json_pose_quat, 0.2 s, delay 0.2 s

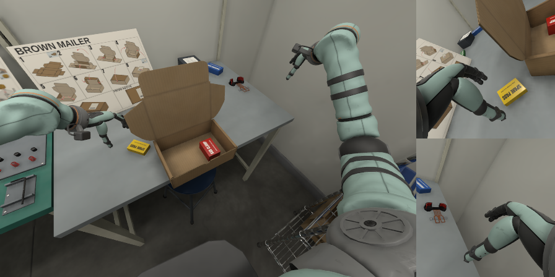R 589 -566 1038, 36 0 -93, 69 -68 26, 79, tips 13 -6 104, 18 85 105, 3 85 105. L 570 96 903, -5 -14 -99, -79 62 -5, 70, tips 13 2 105, 18 -81 105, 3 -81 105. Base. Head -22 40. Camera 176 -33 1296, 57 -29 -77, -37 -93 8
{"right": {"position": [0.589, -0.566, 1.038], "rotation": [0.070, 0.901, 0.393, 0.167], "gripper": 0.079, "thumb": [0.013, -0.006, 0.104], "index": [0.018, 0.085, 0.105], "middle": [0.003, 0.085, 0.105]}, "left": {"position": [0.570, 0.096, 0.903], "rotation": [0.054, 0.436, -0.897, 0.053], "gripper": 0.070, "thumb": [0.013, 0.002, 0.105], "index": [0.018, -0.081, 0.105], "middle": [0.003, -0.081, 0.105]}, "base": [0.000, 0.000, 0.000], "head": [-0.384, 0.697]}

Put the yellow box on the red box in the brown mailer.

{"right": {"position": [0.590, -0.567, 1.037], "index": [0.018, 0.085, 0.106]}, "left": {"position": [0.571, 0.058, 0.831], "rotation": [0.054, 0.432, -0.899, 0.052], "gripper": 0.063, "thumb": [0.013, -0.002, 0.104], "index": [0.018, -0.078, 0.105], "middle": [0.003, -0.079, 0.105]}}
